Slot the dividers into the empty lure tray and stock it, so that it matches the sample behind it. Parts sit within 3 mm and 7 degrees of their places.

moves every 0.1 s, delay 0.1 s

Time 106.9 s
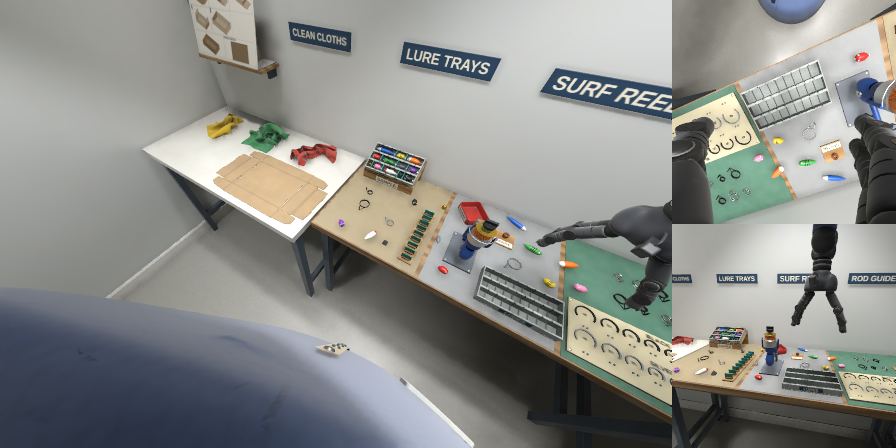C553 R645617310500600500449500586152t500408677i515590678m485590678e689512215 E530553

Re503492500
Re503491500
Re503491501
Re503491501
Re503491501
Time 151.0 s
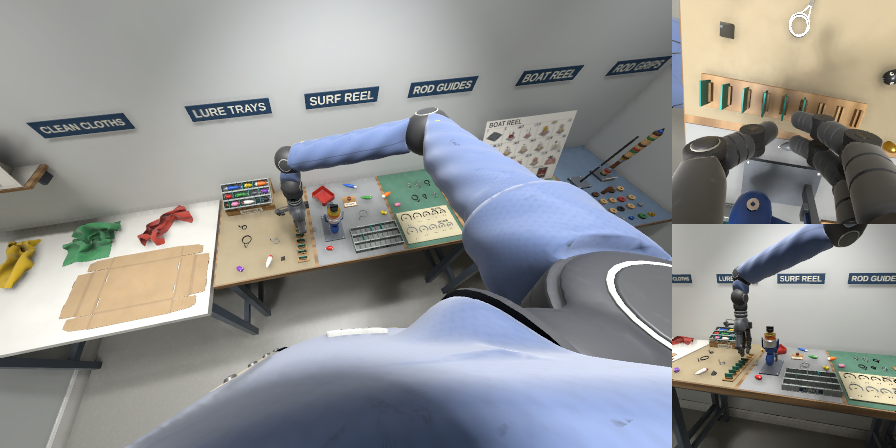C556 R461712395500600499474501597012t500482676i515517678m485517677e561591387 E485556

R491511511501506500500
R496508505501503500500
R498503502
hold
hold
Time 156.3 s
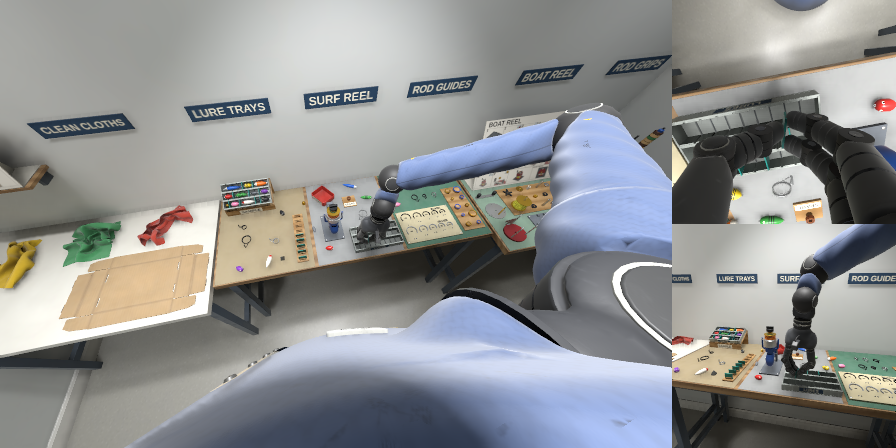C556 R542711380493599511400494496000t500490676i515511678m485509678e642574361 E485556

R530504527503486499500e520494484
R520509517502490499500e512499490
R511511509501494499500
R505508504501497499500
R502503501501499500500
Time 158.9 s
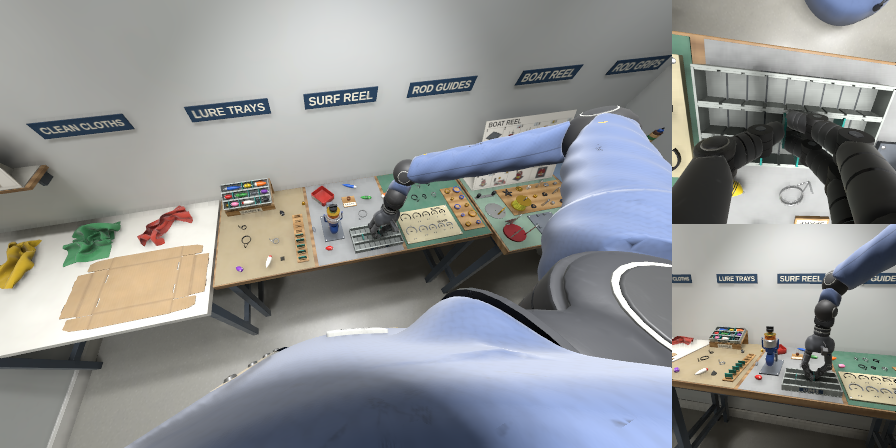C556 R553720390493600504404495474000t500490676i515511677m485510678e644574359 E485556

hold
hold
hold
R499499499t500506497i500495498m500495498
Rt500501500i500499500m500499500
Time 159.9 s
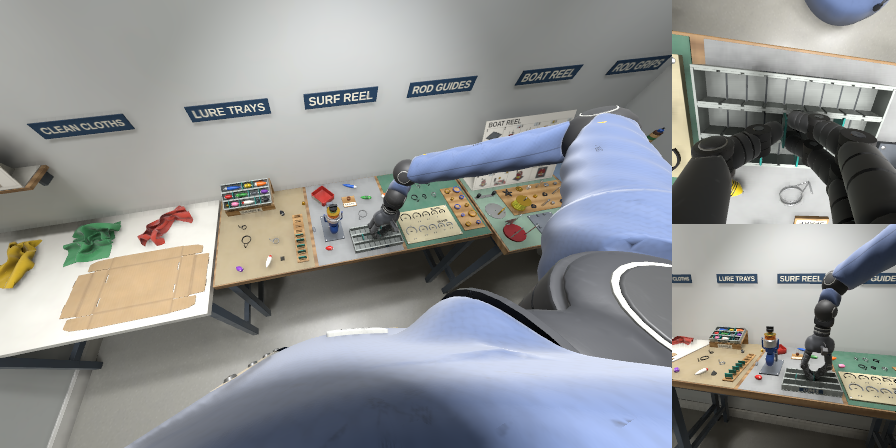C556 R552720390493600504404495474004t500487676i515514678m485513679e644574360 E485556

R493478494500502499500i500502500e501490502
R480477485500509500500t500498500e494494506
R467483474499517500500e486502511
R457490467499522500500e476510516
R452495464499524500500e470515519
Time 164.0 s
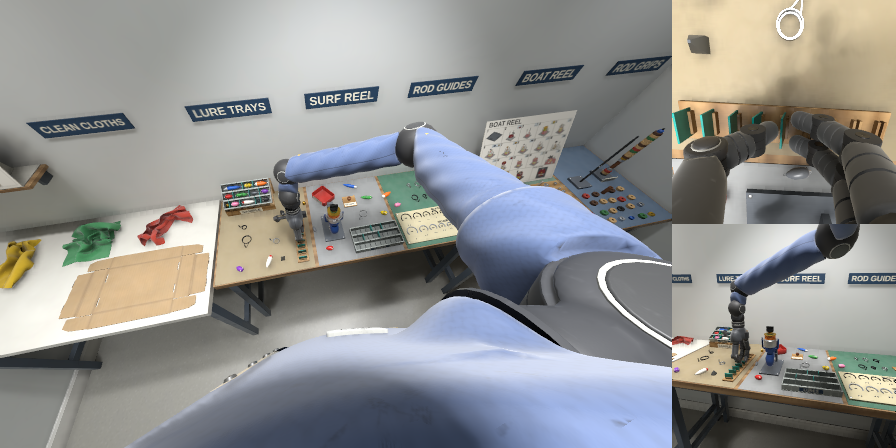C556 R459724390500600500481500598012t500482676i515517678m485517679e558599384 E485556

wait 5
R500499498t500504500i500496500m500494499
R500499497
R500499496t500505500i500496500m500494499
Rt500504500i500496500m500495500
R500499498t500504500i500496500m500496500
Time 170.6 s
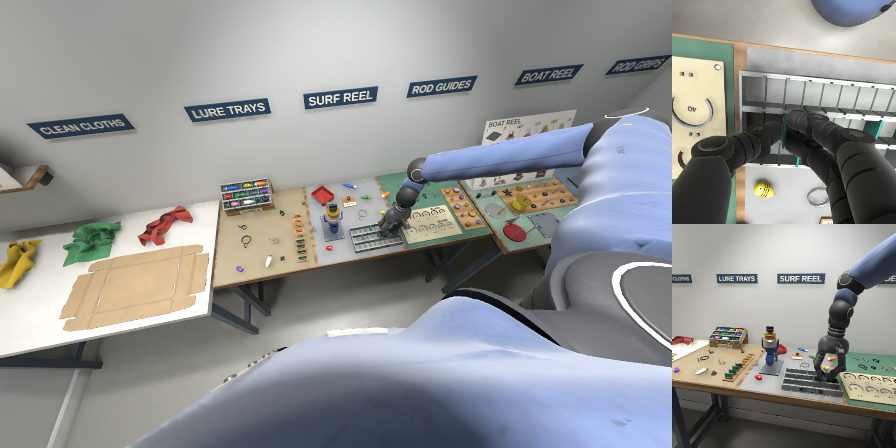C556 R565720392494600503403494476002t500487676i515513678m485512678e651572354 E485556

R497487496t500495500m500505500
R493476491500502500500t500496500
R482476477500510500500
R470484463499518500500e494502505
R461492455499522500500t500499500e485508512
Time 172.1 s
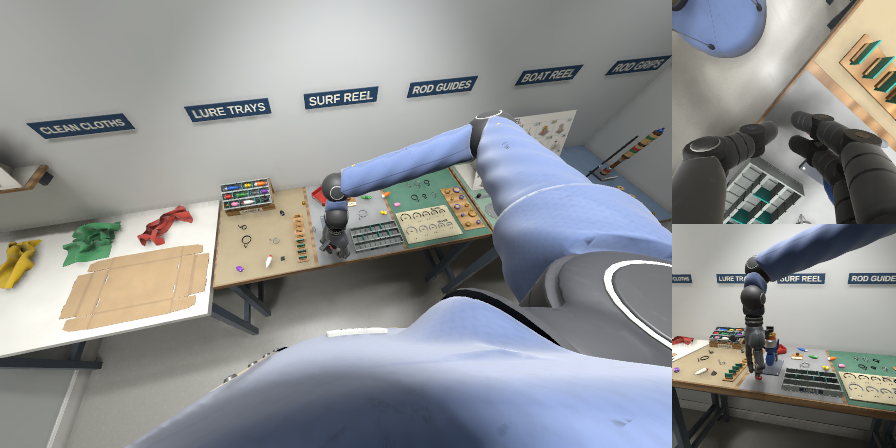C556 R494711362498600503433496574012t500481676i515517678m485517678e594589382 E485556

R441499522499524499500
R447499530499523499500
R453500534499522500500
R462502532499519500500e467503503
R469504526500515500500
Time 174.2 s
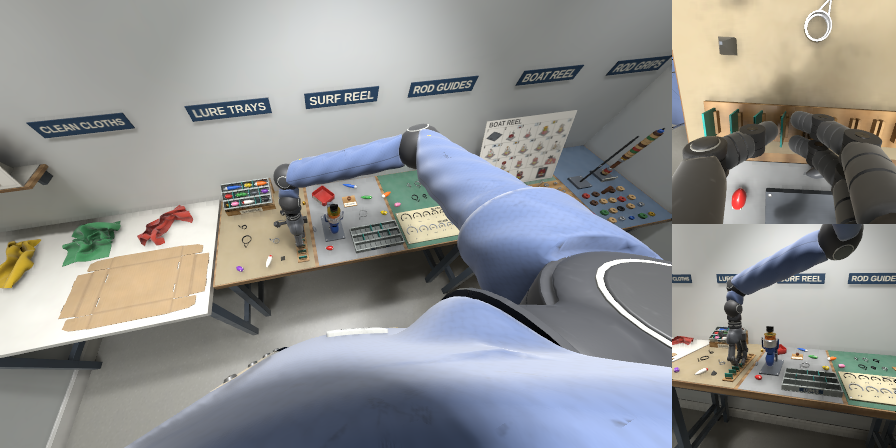C556 R461723383500600500481500598012t500482676i515517678m485517678e560600383 E485556

hold
hold
hold
Rt500499501
hold
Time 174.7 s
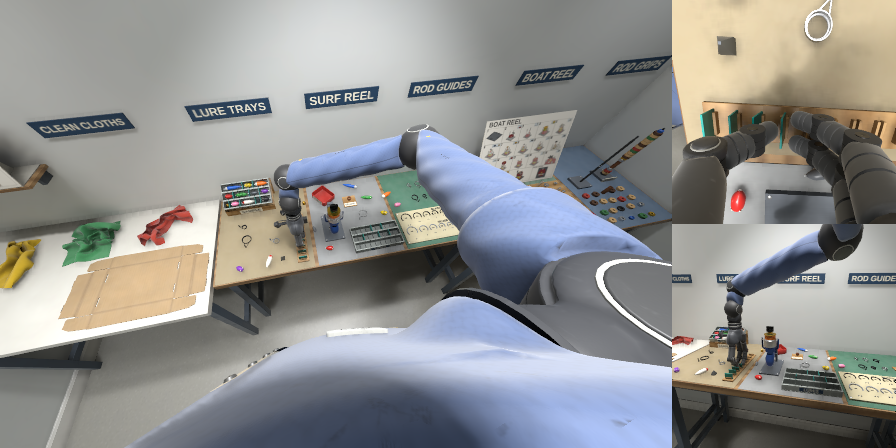C556 R461723383500600500481500598012t500482676i515517678m485517678e561600383 E485556

hold
hold
hold
hold
hold
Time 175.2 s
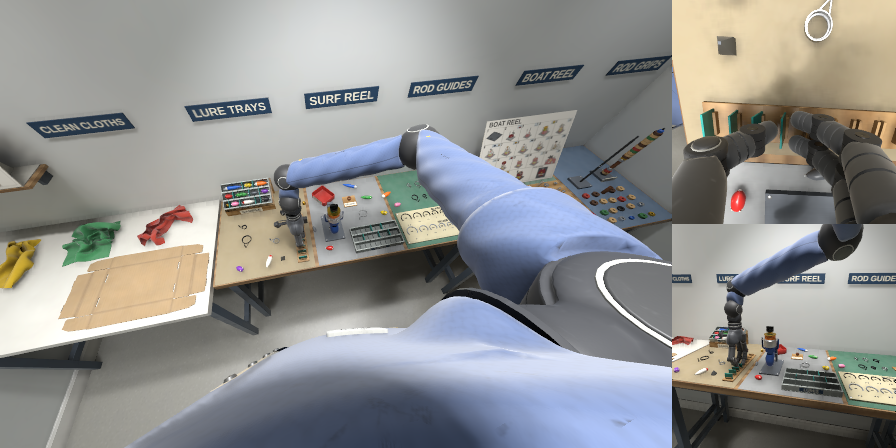C556 R461723383500600500481500598013t500481677i515517678m485517678e561600383 E485556

hold
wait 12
R500499498t500506499i500496500m500495500
R500499497
R500499496t500506500i500496500m500495500
Rt500504500i500495500m500495500
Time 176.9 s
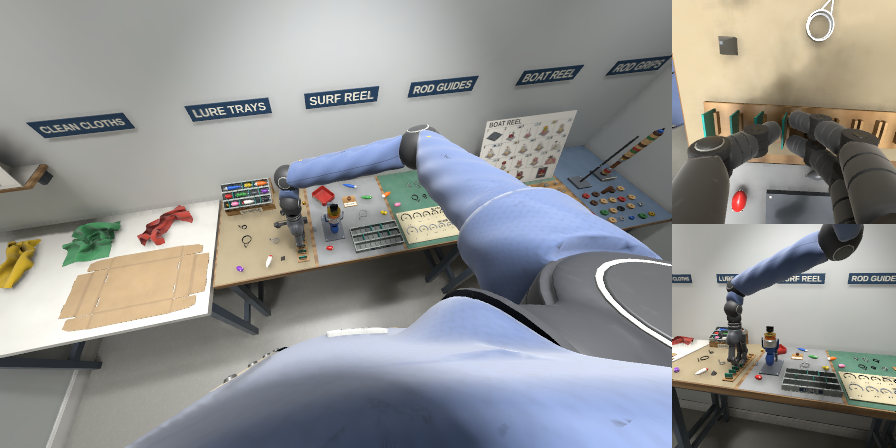C556 R461723382500600500481500598003t500487676i515513678m485512678e561600383 E485556

Rt500504500m500495500
R500497498t500504500i500495500m500499500
R500490498t500502499i500499499m500497498e501493502
R501482498500499500500t500505497i500496498m500494497e503489504
R507476495500496500500t500508495i500493496m500491496e510486505
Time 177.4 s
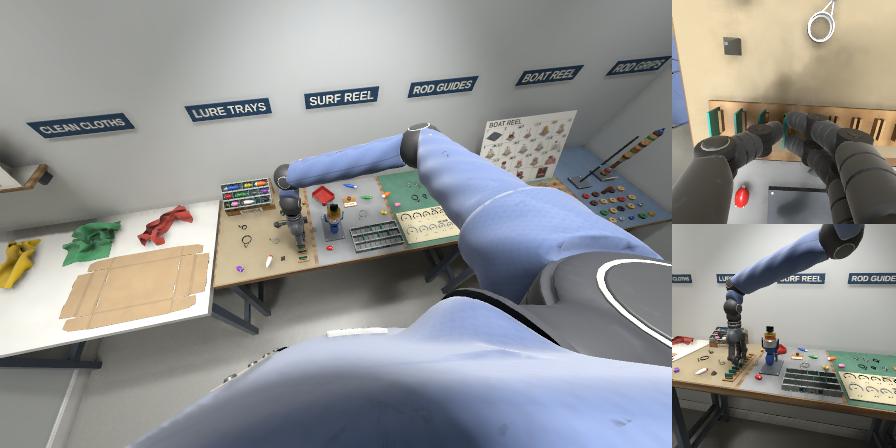C556 R461720382500600500480500598000t500489676i515511678m485511678e562598384 E485556

R516475491501491500500t500509496
R531478485502481501500
R543485477502471501500
R551492474503466500500e548486497
R553497473503465500500e550488494
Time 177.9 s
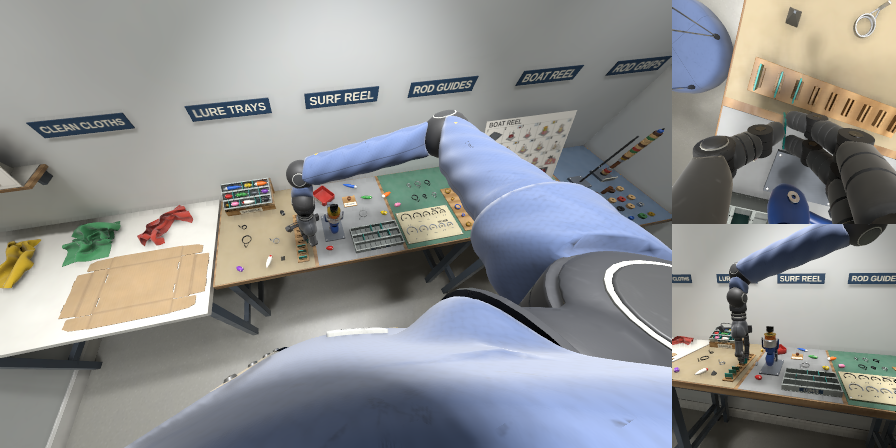C556 R480711373498600504443495582000t500490676i515511677m485510678e580590385 E485556

R553499475503465500500e552489491
R554499478503465499500e554489488
R558499485504464498500e559488484
R557499494504465498500e560486481
R554499507504466498500e560484478
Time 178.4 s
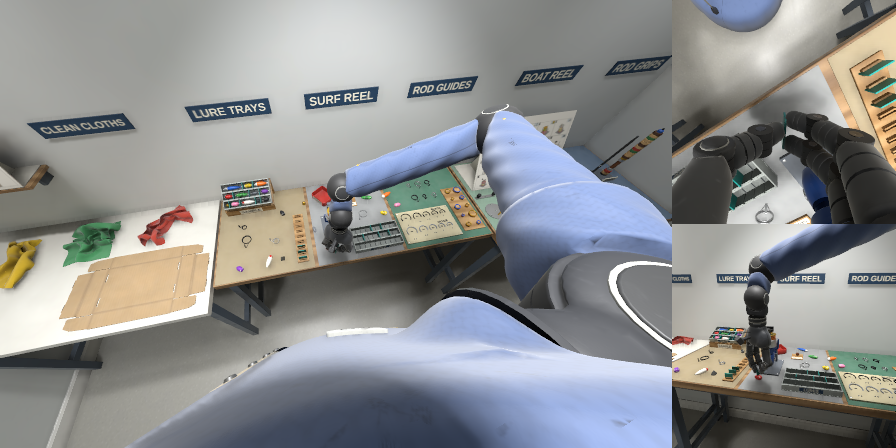C556 R510711364495599510404493528000t500490676i515511677m485510678e610583378 E485556

R547500517504469498500e553485477
R539503519503473498500e544487479
R529505517503478498500e532492483
R518510512503484499500e521497488
R509512506502491499500
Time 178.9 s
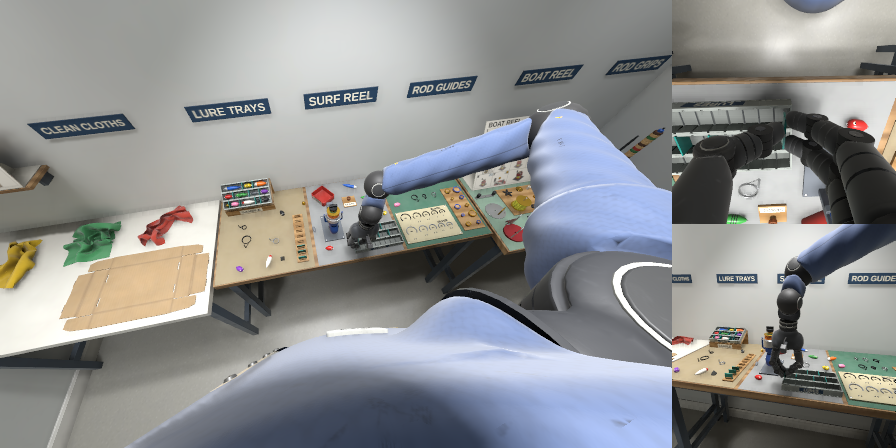C556 R529714373493599513402495482000t500490676i515511677m485510678e630577369 E485556

R504508503501496499500
R502504500
hold
hold
hold
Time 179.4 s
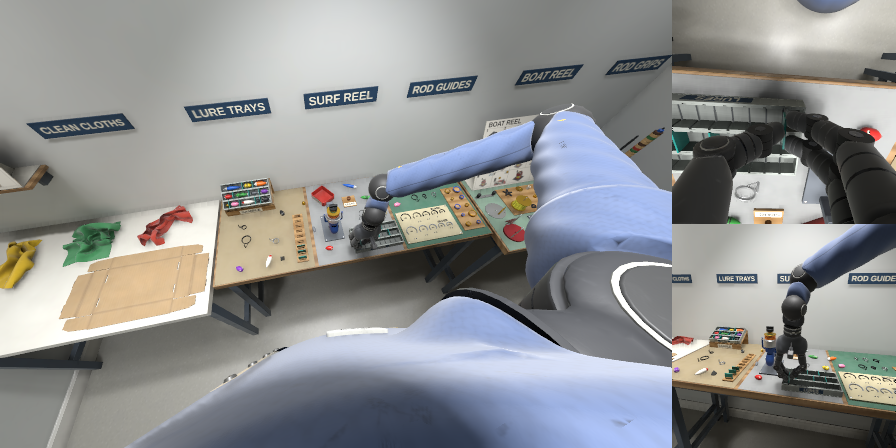C556 R531716374493599514402496479000t500490676i515511677m485510678e631578369 E485556

hold
hold
R499499499498498502500
R500500499497497503500
hold
R500500499
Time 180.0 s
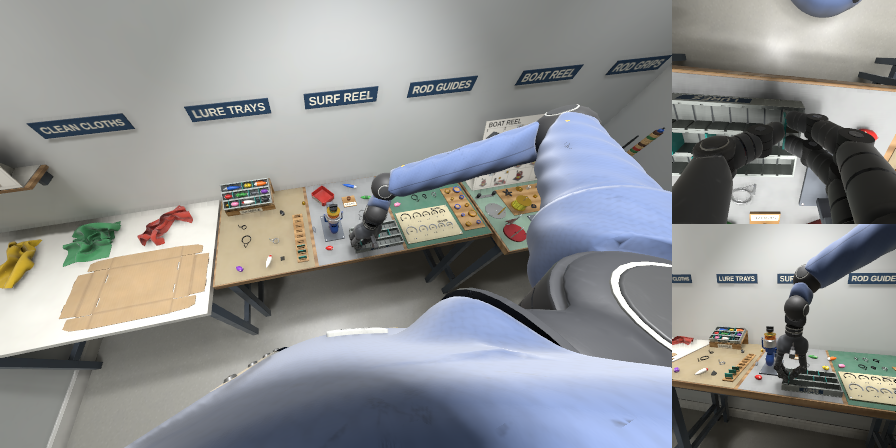C556 R531717374491599511403493476000t500490676i515511677m485510678e633578367 E485556

R499501499
R499502498
R500502497
R500502497
R500501498498500500500
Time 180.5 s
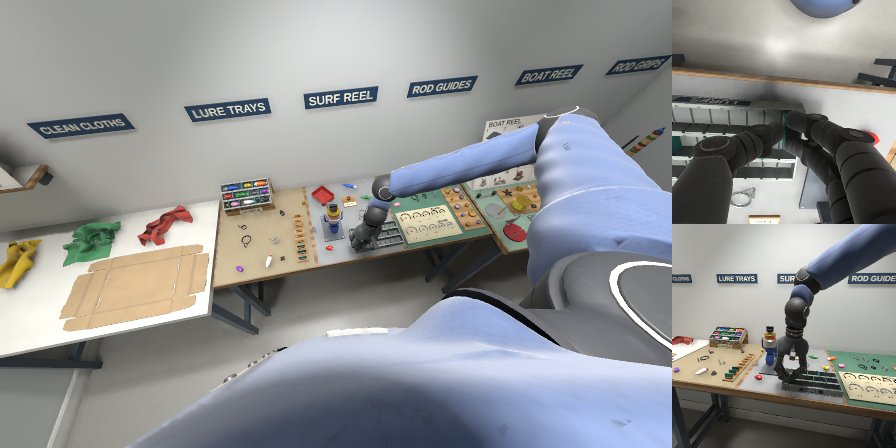C556 R531718373490599511403493476000t500490676i515511677m485510678e633579367 E485556

R499501500497500499500
R499501501494500499500
R498500502493500499500
R498499501495500499500
R499499500
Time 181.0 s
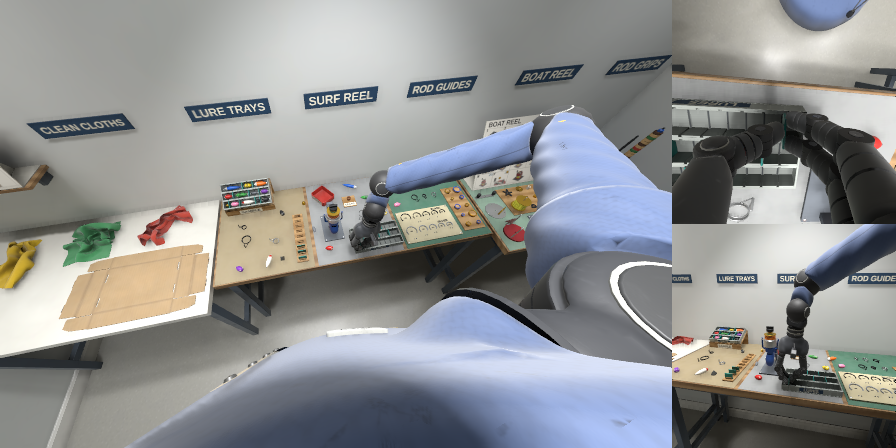C556 R531719374492600501403492477000t500490676i515511677m485510678e630579369 E485556

hold
hold
Rt500506497i500495498m500495498
R499500499t500502499i500498499m500498499
Rt500499500i500501500m500501500
Rt500498500i500502500m500502500
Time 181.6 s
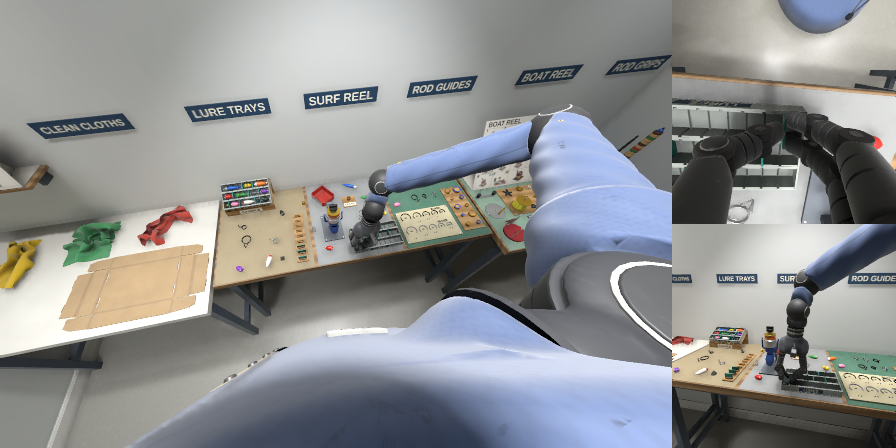C556 R531720374492600501403492477000t500489676i515511677m485510678e630579369 E485556

Rt500497500i500503500m500503500
R500496498t500496500i500504500m500504500
R498486497t500495500i500505500m500505500
R493477494500503500500i500503500
R480477484499515499500t500497500e489496508
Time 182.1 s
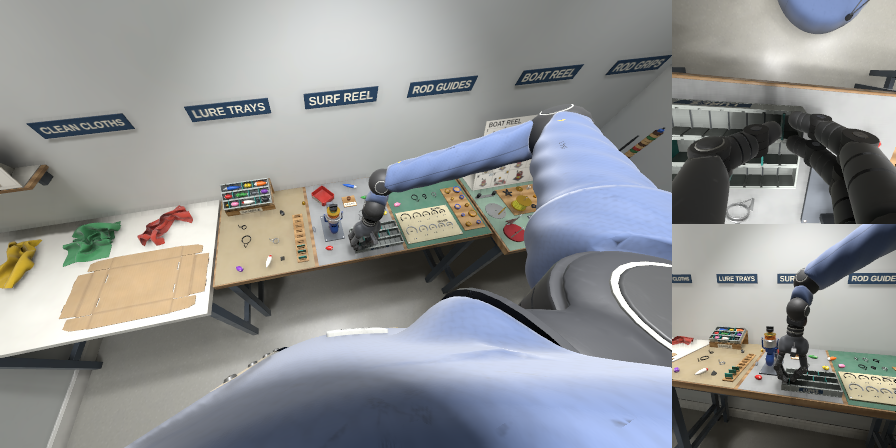C556 R530716373492600501403492477009t500484676i515516678m485515678e630577369 E485556

R466483474499526499500e474504515
R455491474499531499500e462512519
R450496477498533499500e455518519
R447498487498534499500e449517519
R443499498498536499500e444515519
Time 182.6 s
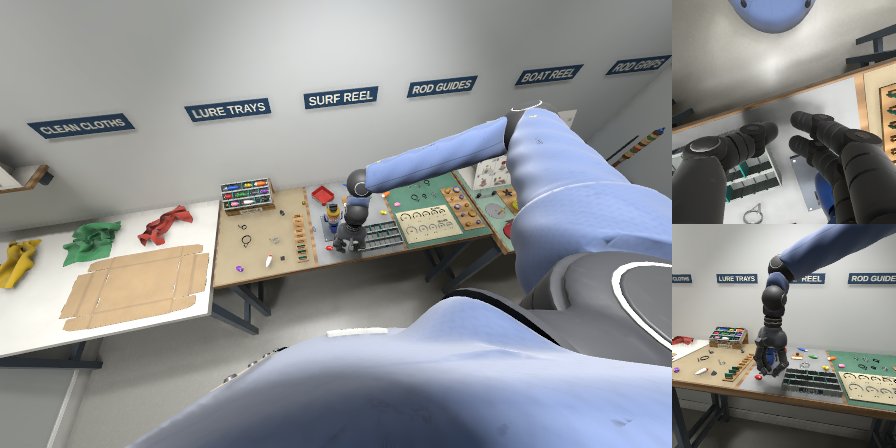C556 R509711362494600502404493528012t500482676i515517678m485517678e608583379 E485556

R441499509498537499500
R441499516498538498500
R444499519498537498500
R446500519499535498500e448510507
R453501517499531498500e454509504
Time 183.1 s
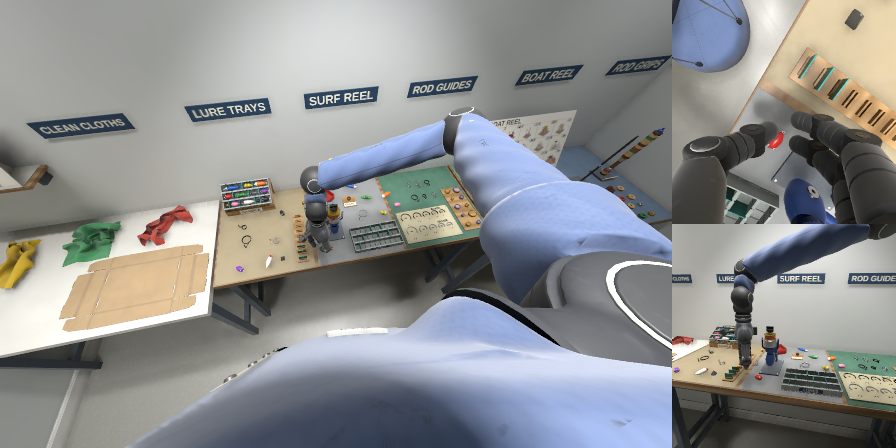C556 R479711370498600501445498583012t500482676i515517678m485517678e577590386 E485556

R460503514499526499500e461510501
R473507509500518499500
R482510505501512500500
R491509503501506500500
R496505501
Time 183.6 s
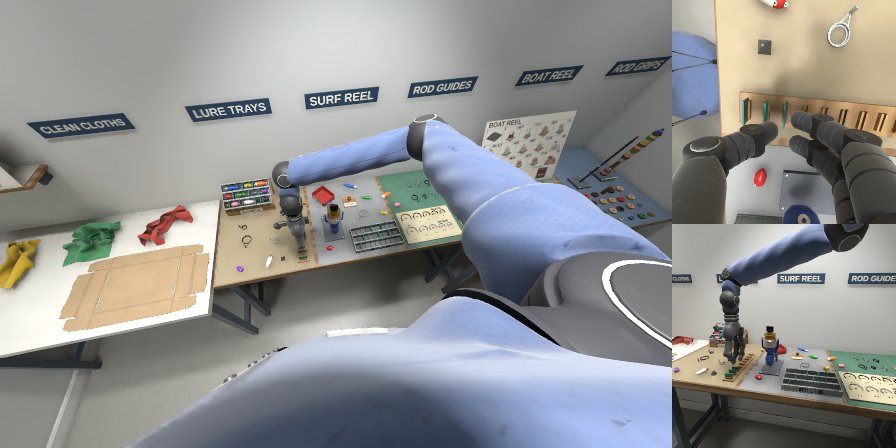C556 R463715376500600500479500598012t500482676i515517678m485517678e563596385 E485556

hold
hold
R499505497
R499511496500501500500
R500513497
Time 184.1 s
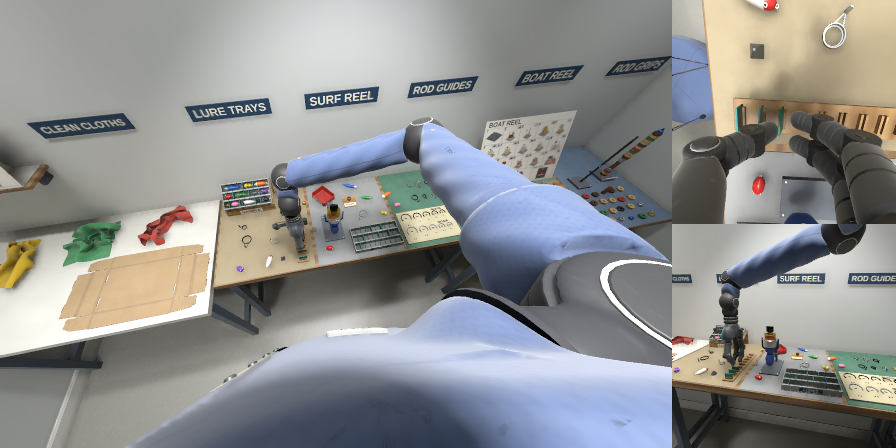C556 R462718376500600500480500598012t500482676i515517678m485517678e562598384 E485556

R500511499
R500508499
R499506498
R499503498
hold
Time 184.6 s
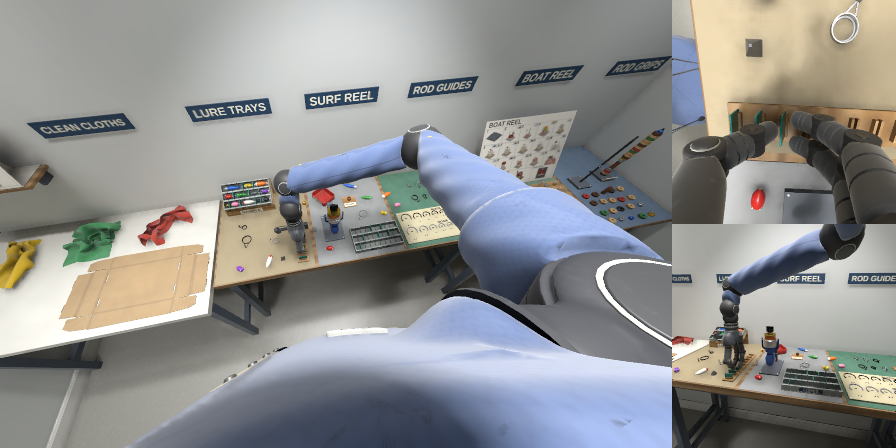C556 R462724375500600500481500598012t500482676i515517678m485517678e562601383 E485556

Rt500499501
hold
hold
hold
hold
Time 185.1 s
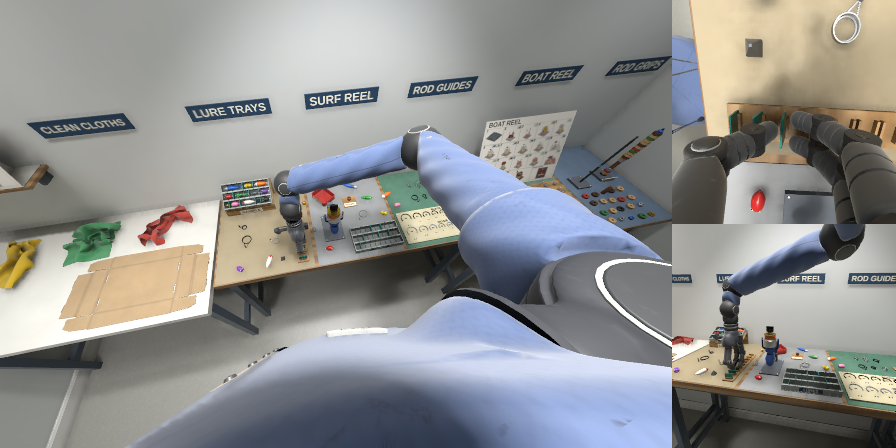C556 R462724375500600500481500598012t500482677i515517678m485517678e562601383 E485556

hold
hold
hold
Rt500502500i500499500m500498500
R500499497t500505500i500496501m500495500
R500499496t500505500
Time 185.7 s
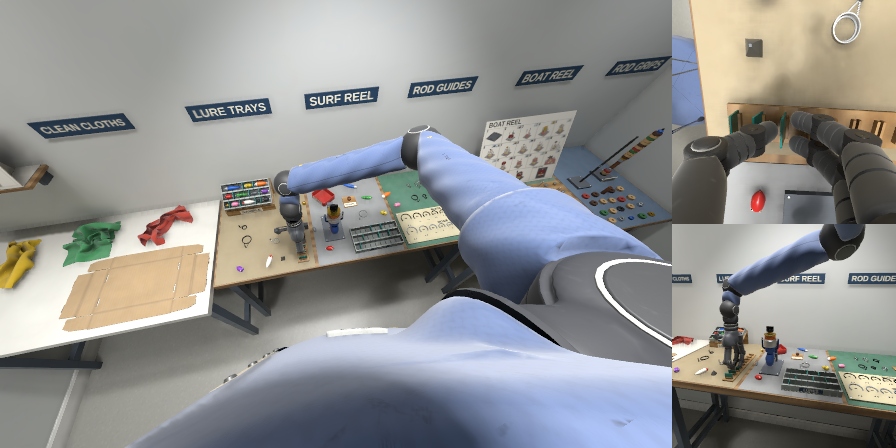C556 R462724375500600500481500598011t500482677i515516678m485516678e562601383 E485556

Rt500505500i500496500m500495500
R500499498t500505500i500494500m500495500
R500497498t500505500i500494500m500495500
R499490499t500501500i500498500m500500499e501493503
R500482498t500503498i500497498m500496498e503488505
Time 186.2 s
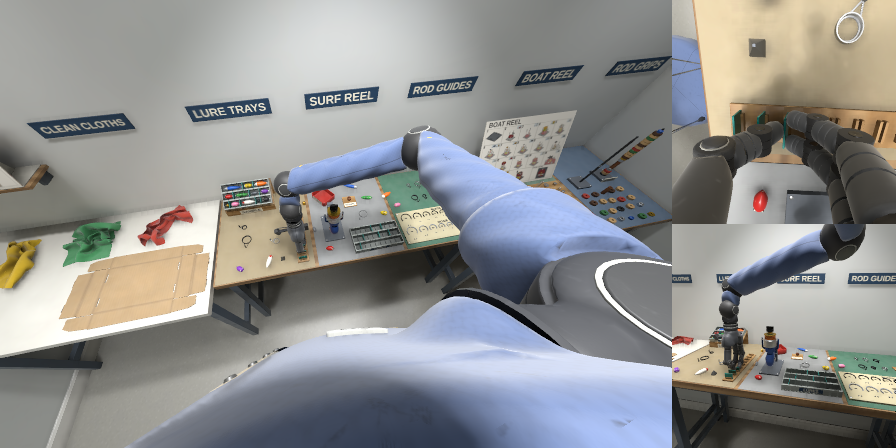C556 R463723374500600500481500598000t500489677i515511679m485512679e562599384 E485556

R505475494500497500500t500507496i500495497m500494497
R513472488501492500500t500510495i500493496m500492497
R526478478502483500500t500509496
R538487469502475501500m500492497
R549494469502471501500e546490497
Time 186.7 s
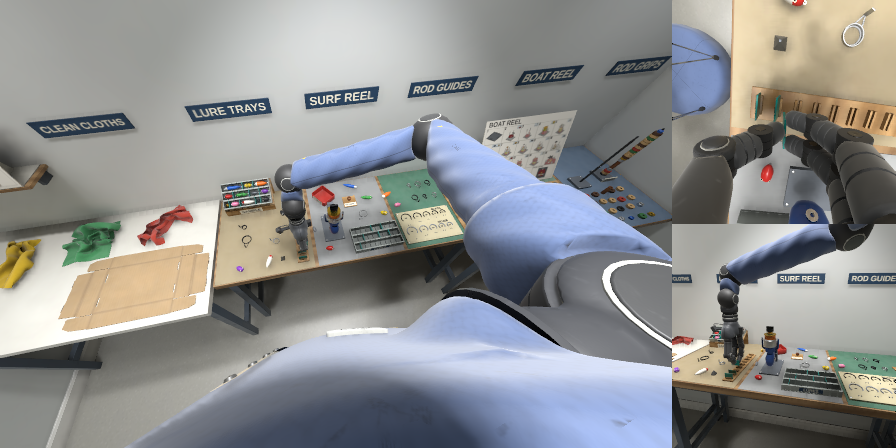C556 R471711367499600502463498593000t500490676i515510678m485511678e574592385 E485556

R554498475502470500500e550489495
R559500483502469499500e556489491
R560500490502470499500e562489487
R560499497503470500500e566486482
R559499502503470499500e566485479
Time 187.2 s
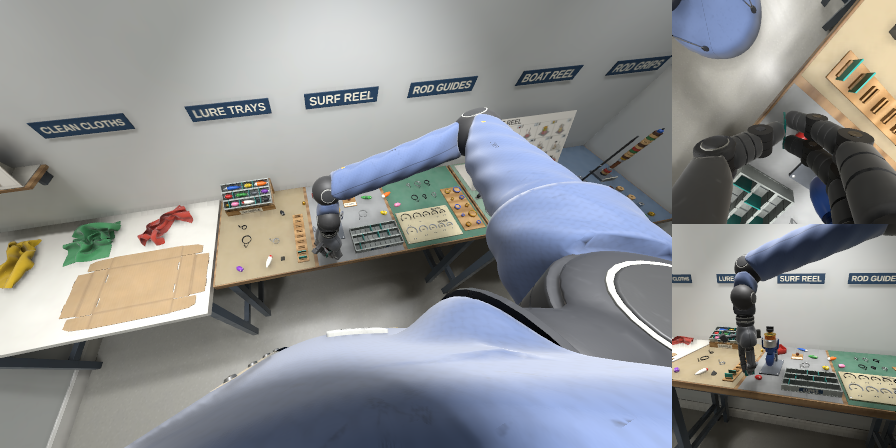C556 R501710358496600506419494558000t500490676i515510678m485510678e604586380 E485556

R560499509503469499500e568482474
R558499515503469499500e567481470
R552499522503471498500e559482471
R543500526503474498500e546483475
R534502526503478498500e535487479
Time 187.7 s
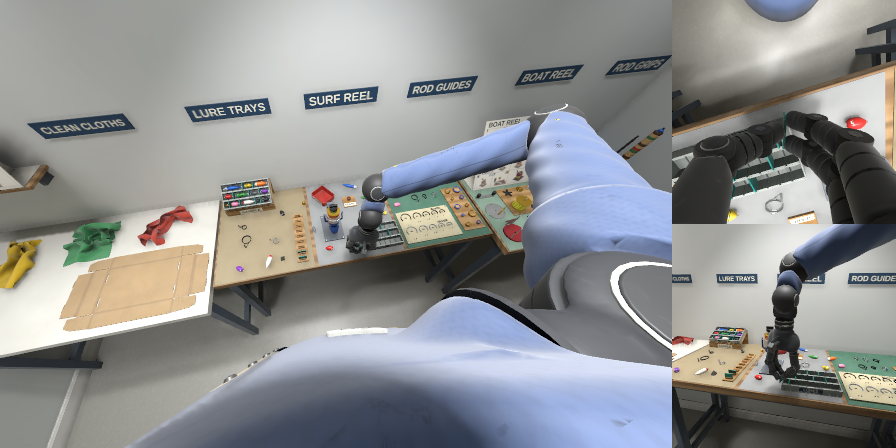C556 R531711367494599510400494505000t500490676i515510678m485510678e634576367 E485556

R527504523503481499500e527491482
R518509515503486499500
R509511508502492500500
R503508503
R501503501
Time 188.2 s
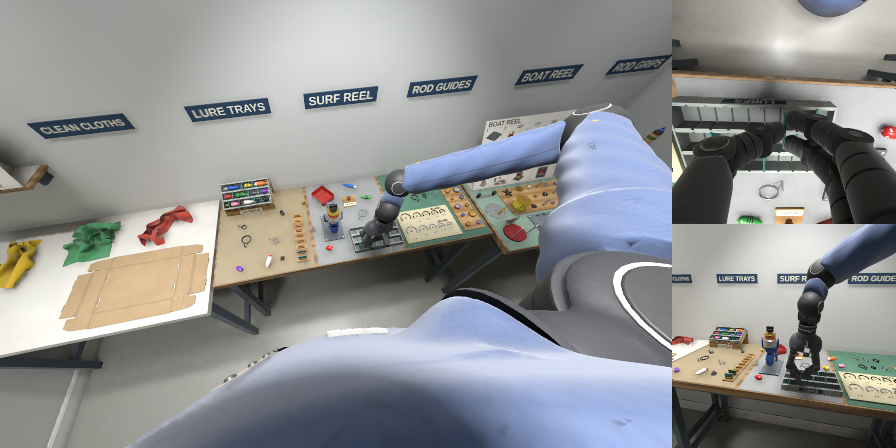C556 R542715376493599512402495479000t500490676i515510678m485510678e642575361 E485556

R500500499
hold
hold
hold
hold
R499501498503499501500
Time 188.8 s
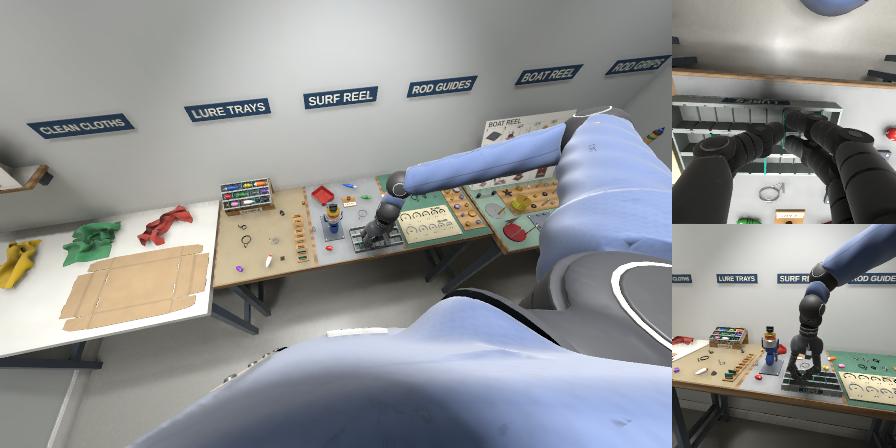C556 R543716376492599512402495479000t500490676i515510678m485510678e642575361 E485556

R499503497506499502500
R500503497505499501500
R500502498
R499502498
R500502497
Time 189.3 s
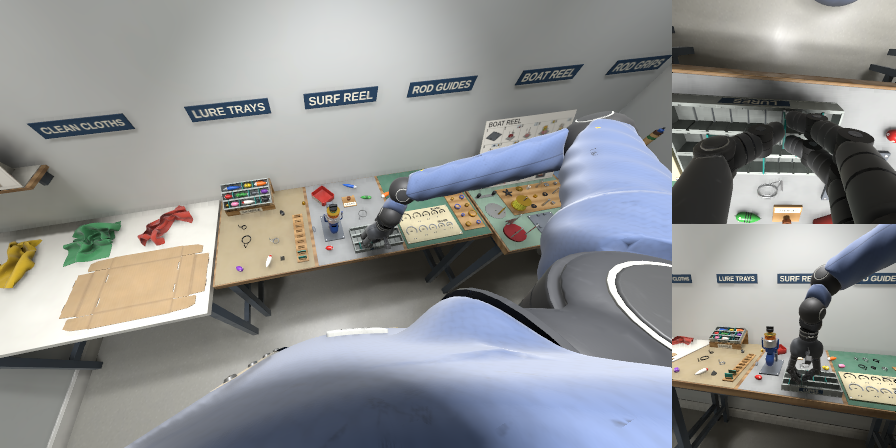C556 R542718376491598518403495477000t500490676i515510678m485510678e644577359 E485556

R500501497499500500500
R500501499497500500500
R499501501494500499500
R499500502493501498500
R498499501495500498500
